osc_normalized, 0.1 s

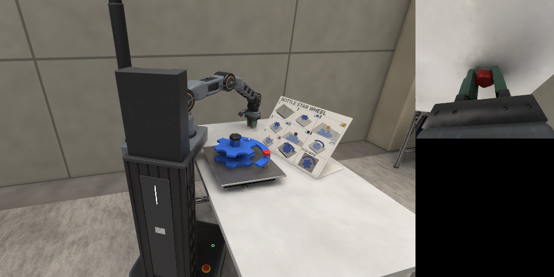R 601 -299 22, 0 0 -100, 58 82 0, 30. Base. Camera -885 -393 607, 87 24 -42, 26 -97 0

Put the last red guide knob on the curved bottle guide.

[0.000, 0.000, 0.068, 0.000, 0.000, 0.000, 0.57, 0.000, 0.000, 0.000]
